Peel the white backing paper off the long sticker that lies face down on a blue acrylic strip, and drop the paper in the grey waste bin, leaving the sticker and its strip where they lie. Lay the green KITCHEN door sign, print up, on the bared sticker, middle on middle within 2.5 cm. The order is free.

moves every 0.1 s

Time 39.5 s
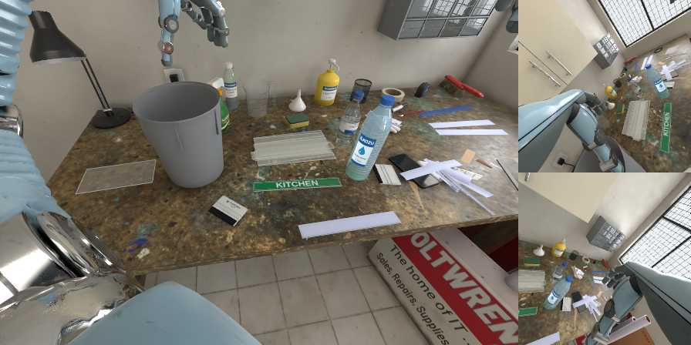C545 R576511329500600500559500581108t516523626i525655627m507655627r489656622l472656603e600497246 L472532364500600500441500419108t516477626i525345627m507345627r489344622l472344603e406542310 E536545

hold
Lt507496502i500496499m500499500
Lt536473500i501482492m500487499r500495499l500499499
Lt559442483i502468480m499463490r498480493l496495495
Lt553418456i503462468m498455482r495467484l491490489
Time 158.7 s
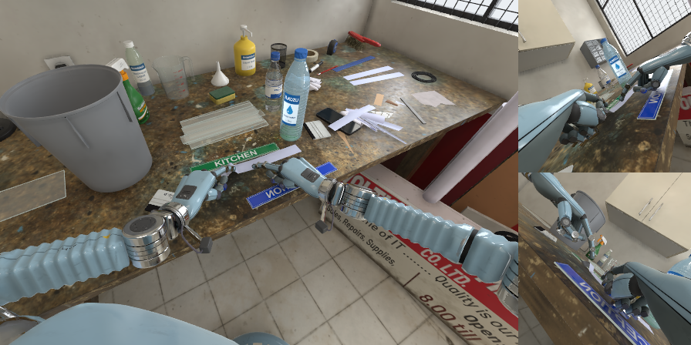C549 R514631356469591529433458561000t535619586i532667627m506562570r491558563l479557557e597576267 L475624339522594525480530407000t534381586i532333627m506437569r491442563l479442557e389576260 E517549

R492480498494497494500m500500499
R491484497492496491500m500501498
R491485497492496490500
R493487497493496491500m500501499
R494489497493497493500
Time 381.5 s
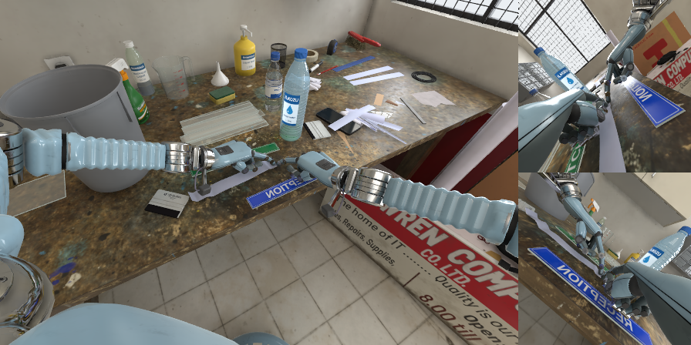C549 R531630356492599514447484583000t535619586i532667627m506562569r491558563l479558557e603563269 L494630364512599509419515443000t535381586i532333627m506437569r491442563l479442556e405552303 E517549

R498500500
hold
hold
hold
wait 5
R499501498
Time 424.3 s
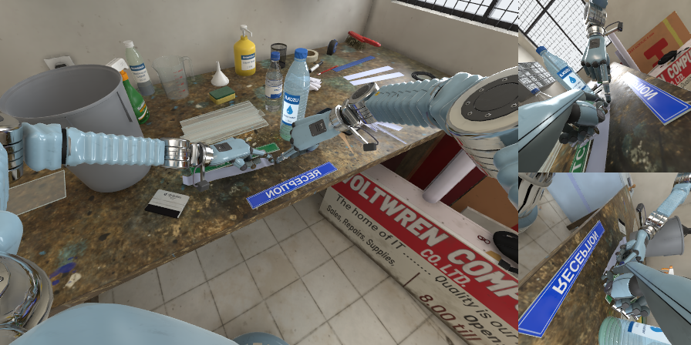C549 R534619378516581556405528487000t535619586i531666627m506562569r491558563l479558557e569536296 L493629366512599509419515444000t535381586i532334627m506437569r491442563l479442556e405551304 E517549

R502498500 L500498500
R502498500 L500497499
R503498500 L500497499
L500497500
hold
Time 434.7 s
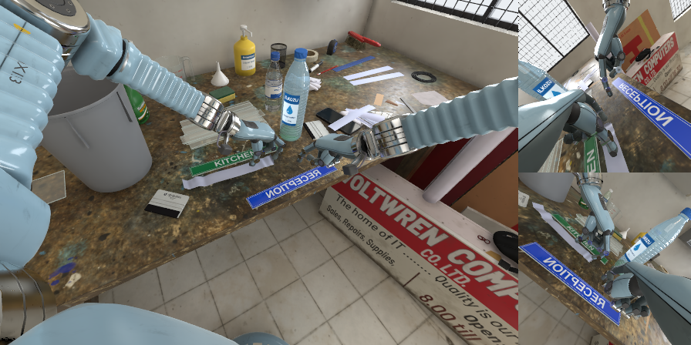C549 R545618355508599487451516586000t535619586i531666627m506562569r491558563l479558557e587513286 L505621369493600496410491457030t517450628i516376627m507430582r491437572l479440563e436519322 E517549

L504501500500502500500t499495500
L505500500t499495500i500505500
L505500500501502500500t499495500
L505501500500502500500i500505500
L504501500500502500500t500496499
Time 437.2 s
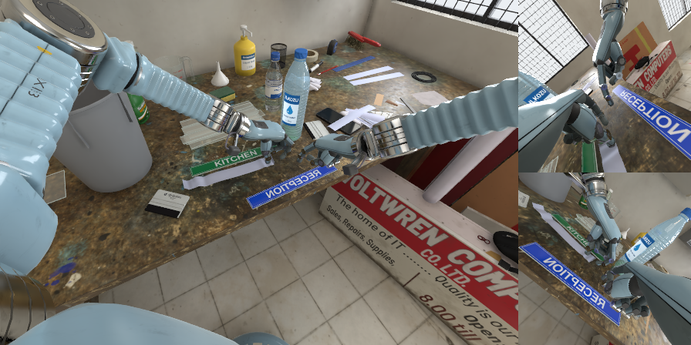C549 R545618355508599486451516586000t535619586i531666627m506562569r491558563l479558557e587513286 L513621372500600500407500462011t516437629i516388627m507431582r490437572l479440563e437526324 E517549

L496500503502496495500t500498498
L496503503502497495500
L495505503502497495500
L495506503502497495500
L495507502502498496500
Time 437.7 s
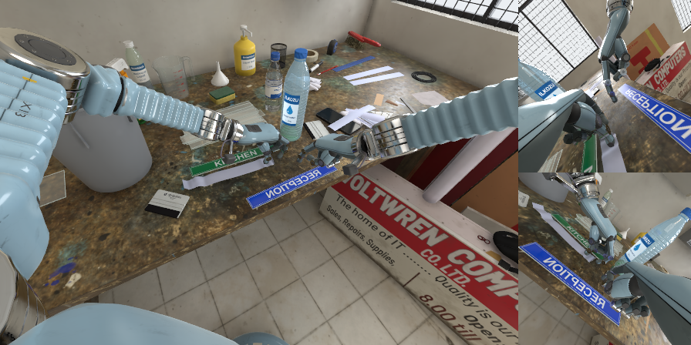C549 R545618355508599486451516586000t535619586i531666627m506562569r491558563l479558557e587513286 L512624373509600504410510457010t517435627i516388627m506430582r490437572l479440563e428535321 E517549

L496507502501499497500
L497505501501500498500
hold
hold
L500500500
hold
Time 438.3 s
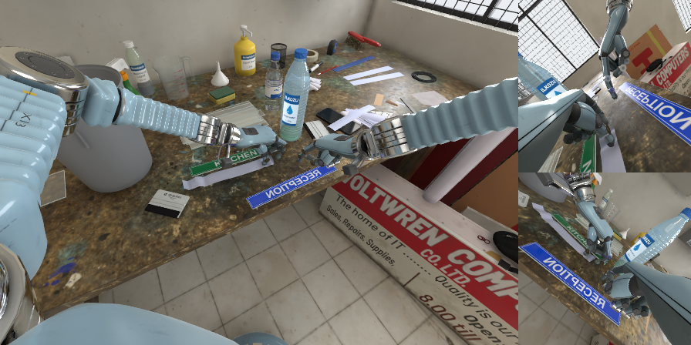C549 R545618355508599486451516586000t535619586i531666627m506562569r491558563l479558557e587513286 L511626374511599505410512457009t517435627i516388627m506430582r490437572l479440563e426540320 E517549

hold
L500500499
L500501499
hold
L501501500
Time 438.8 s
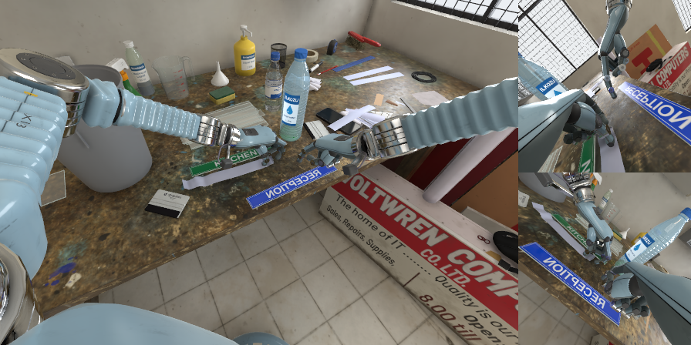C549 R545618355508599486451516586000t535619586i531666627m506562569r491558563l479558557e587513286 L511626374511599505410512457009t517435627i516388627m506430582r490437572l479440563e426540320 E517549

hold
L500501500
hold
Lt499499499
hold
Lt499498499
L500500499
L501501499499500501500
L501501500498500503500t499498501
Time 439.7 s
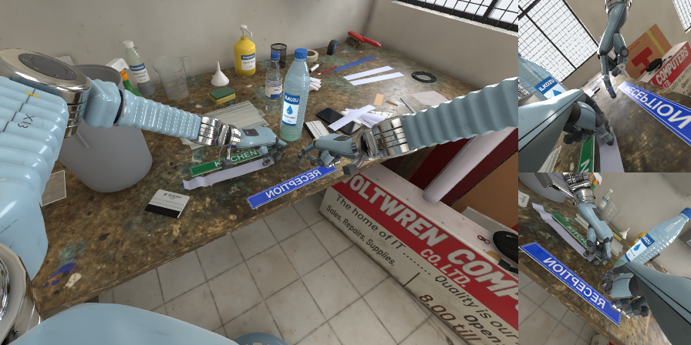C549 R545618355509599486451516586000t535619586i531666627m506562569r491558563l479558557e587513286 L511627374510599504410511457007t516433626i516388627m507430581r490437572l479440563e427540320 E517549

L500501500499500503500t500498500i501503500m501501499r500500499l501500499
L498501499499500502500t500495499i501507499m501501496r500500496l501500497
L496501498t500490498i502513498l501500496
L497501498501500499500t500487498i502516497m500501496r500500496l501500496
Lt499501502i499499501m500501501r500500503l501500503
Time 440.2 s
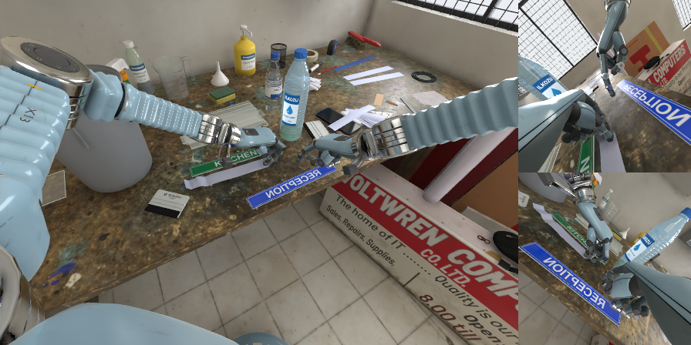C549 R545618355508599486451516586000t535619586i531666627m506562569r491558563l479558557e587513286 L510627374507600503410508457000t518426626i518398626m507430580r491437568l479439560e428538321 E517549

Lt498504502i499498501
L499500500t498504499i499500501m500501498r500499501l501500501
Lt498499498i501508499m500501496r500500496l501500496
Lt498499499i501506500l501500496
Lt498505501i499493501m500499502r500500502l500500502
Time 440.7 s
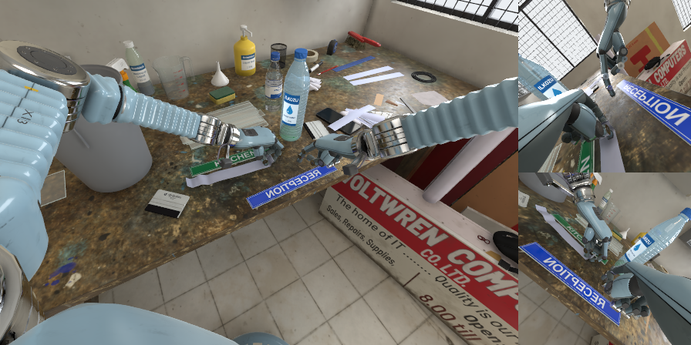C549 R545618355508599487451516586000t535619586i531666627m506562569r491558563l479558557e587513286 L509627374508600504410509457000t518423625i518403627m507433580r491438568l480440559e427539320 E517549

Lt497507502i498491501r500500503l500500502
Lt496507501l501500502
Lt497506501r499499502l501500502
hold
L499502500t498505501
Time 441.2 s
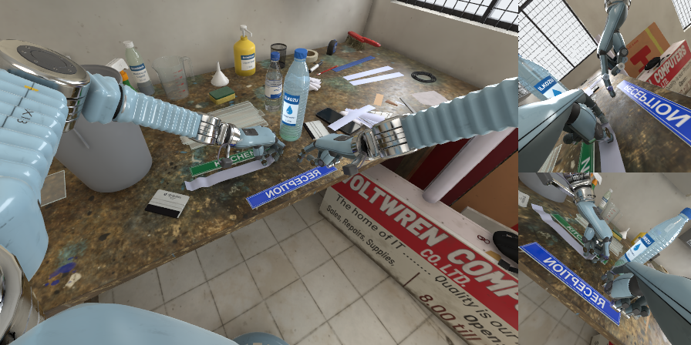C549 R545618355508599487451516586000t535619586i531666627m506562569r491558563l479558557e587513286 L510626374508600504410509457000t516429626i516394628m507431581r490437572l479440563e427538320 E517549

hold
Lt500498500i500502499m500500499r500500499l501500499
L497502499501500499500t501494499i500504499m500500497r500500497l501500497
L497502499501500498500t501492498i501506499m500501496r500500496l501500496
L498502499501500497500t501492498i501506499m500501496r500500496l501500496
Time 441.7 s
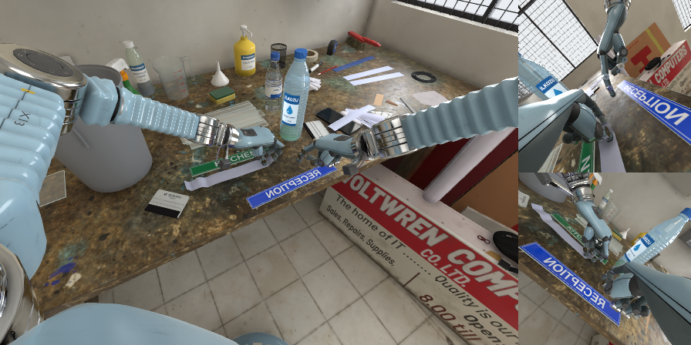C549 R545618355508599487451516586000t535619586i531666627m506562569r491558563l479558557e587513286 L509627373509599504410510457000t516426626i517396627m507431579r491437569l479439560e426540320 E517549

L499502499t500500501i500500501m500500502r500500502l501500502
Ll500500502
Lm500500502
Ll501500501
Lm500501501l501500501
Lt499502500
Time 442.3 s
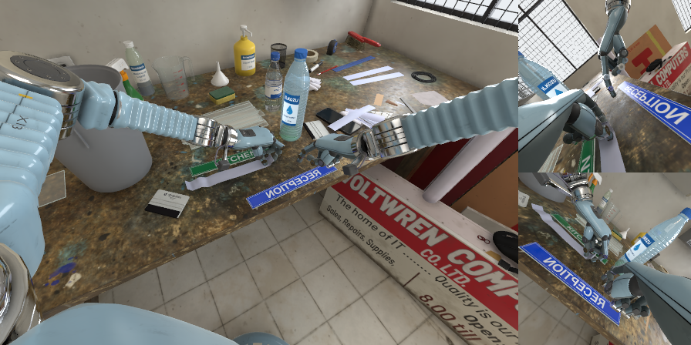C549 R545618355508599487451516586000t535619586i531666627m506562569r491558563l479558557e587513286 L509626373511599505410512457000t517425626i517395628m507430580r491437572l479439562e424541319 E517549

hold
Lt499496500i500506500
L497502498t500495500
L495502497500500499500t500496500m500501501
L496503497501500497500t500500499i501506499
L498502498502500495500t499493498
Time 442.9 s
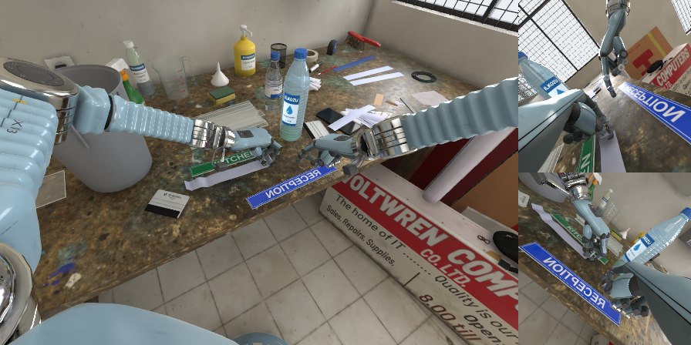C549 R545618355508599486451516586000t535619586i531666627m506562569r491558563l479558557e587513286 L508626373513599506411514457000t518422627i517400628m507428581r491437572l479439562e422542318 E517549

L499502498503500493500i501506500
L499502498504500492500t498502500i500505500
L498502499504500492500t498496499i500505500
L497502499504500491500t498495499i500506500
L497502499504499491500t498500500
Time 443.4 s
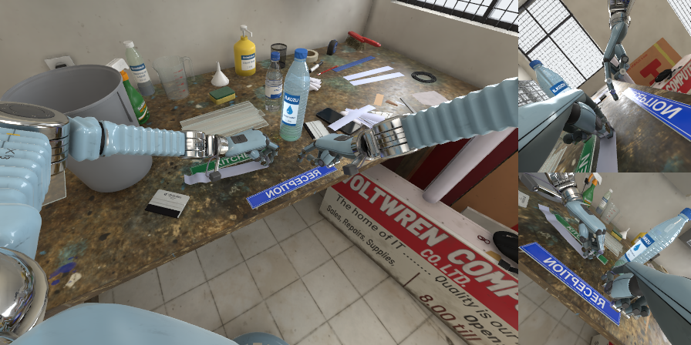C549 R545618355508599487451516586000t535619586i531666627m506562569r491558563l479558557e587513286 L508626372529595513414531459000t518420626i518405628m507429581r491437572l479439562e416554312 E517549

L498502500504499492500t499495498i501506499
L498502500504500493500t499496499i501505498
L498502500503500494500t499490497i502511496m500501497r500500497l501500498
Lt499485494i503518493m501501496r500501496l501500496
Lt500483493i504520492
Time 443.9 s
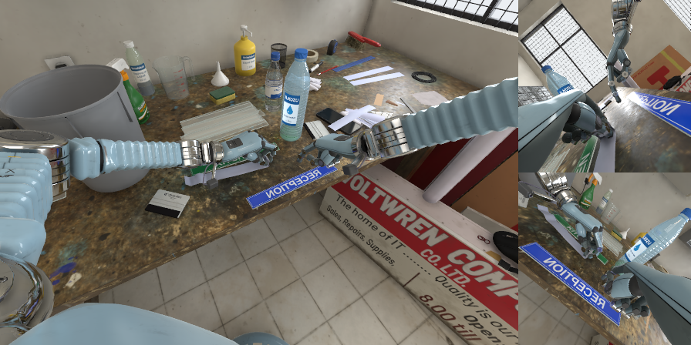C549 R545618355508599487451516586000t535619586i531666627m506562569r491558563l479558557e587513286 L507626372537591517418541461000t518420626i518405628m507431581r491438569l479439559e414562308 E517549

Li503520492r500500496l501500496
L500502500r500500496l501500497
Lm500501496r500500496l501500497
Lm500501496r499500496l500500497
Lr499500496l500500497
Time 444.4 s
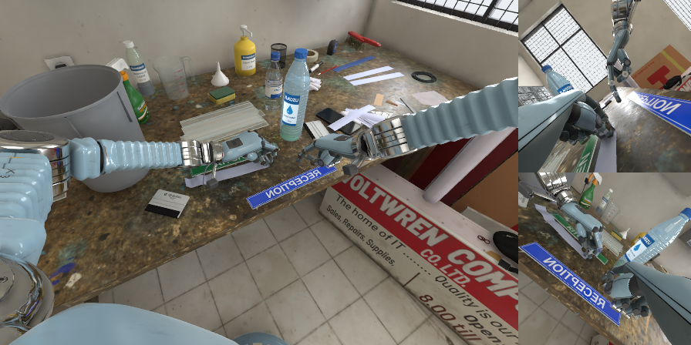C549 R545618355509599486451516586000t535619586i531666627m506562569r491558563l479558557e587513286 L507626373537591518418541460000t519420626i520405628m507430580r491439564l479439555e414562307 E517549

L501501499m501501496l500500497
L501500499499500502500r500499497l500499497
L502499500498500504500
L502499500497500505500l500499498
L502498500497500506500t499485493i501519492m500501497r499499499
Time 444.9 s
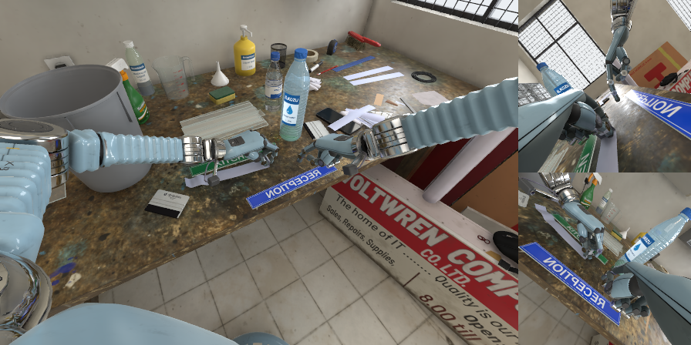C549 R545618355509599486451516586000t535619586i531666627m506562569r491558563l479558557e587513286 L507626372532594514416535459000t519420626i520405628m507430580r491438559l478438551e414559309 E517549

L503497501497500506500t497494498i500512495r499500502l501500502
L504497502497500506500t498500499i499500498m500501500r500500505l501501507
L502498501498500506500t498505500i498491499m501499501r500499510l502503509
L499499499498500505500t498506500i498489500r500499508l501501508
Lt498506500i498491500l501500505
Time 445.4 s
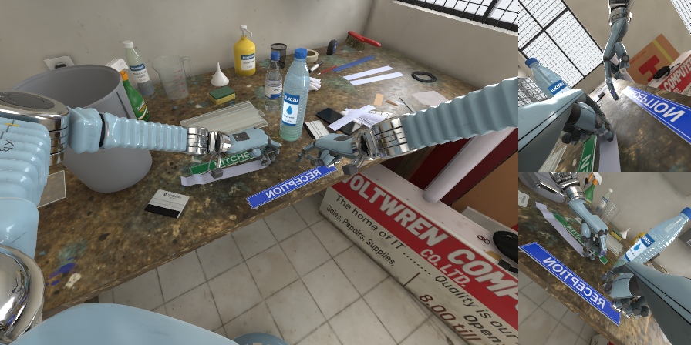C549 R545618355508599486451516586000t535619586i531666627m506562569r491558563l479558557e587513286 L508625373522597510413525458000t518426627i517396627m507430581r491437569l479440561e417550314 E517549

Lt499502500i499497500r500500503
Lt499502501i500504500r500500502
Lt499498500i501509499m500501497r500500499l501500498
Lt498499500i499500500m500501500r500499501l501500501
Lt498499499i500506499m500499499r500499500l501500500
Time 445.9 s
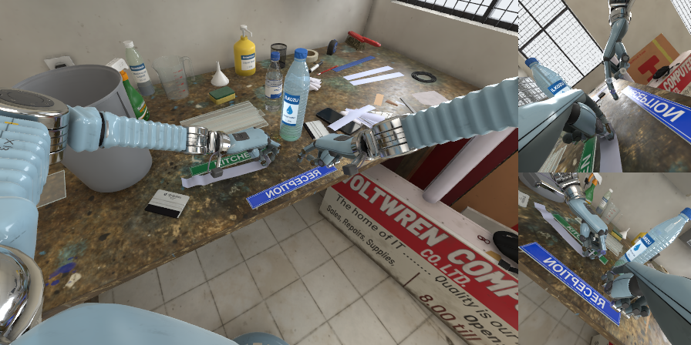C549 R545618355508599486451516586000t535619586i531666627m506562569r491558563l479558557e587513286 L508625372522597510413524458000t519424627i517398627m507433582r491437571l480440562e417550314 E517549

Lt498496498i501508499m501500497r499500497l500500497
Lt498502500i500497500m500498500r500500501l500500501
L500500499i499495501r500500502
Ll501500502
Li499498500
hold
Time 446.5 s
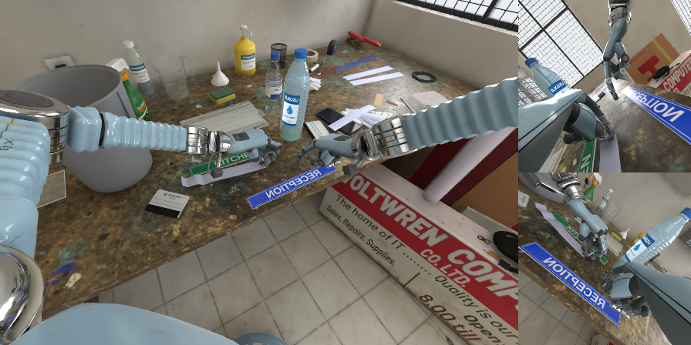C549 R545618355508599486451516586000t535619586i531666627m506562569r491558563l479558557e587513286 L508625372522597510413524458000t518426626i517396628m507431581r491437572l480440563e417550314 E517549

L501499500500500501500t498504502i499494500
L502499501499500503500t498507500
L503498501498501504500t499508500i500491500
L503499501498500504500
L503499501498500504500t500508501i500491500
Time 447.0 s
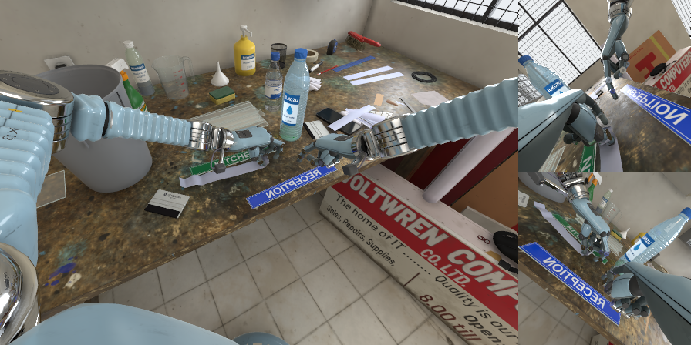C549 R545618355508599486451516586000t535619586i531666627m506562569r491558563l479558557e587513286 L508625373518598508412519457009t516434627i516387628m507431582r491437572l480440563e420545316 E517549

L503499500499500503500t500509501i500493500
L502498500499500502500t500511500
L500500499499500502500t500500499
Lt500498499
Lt500497499
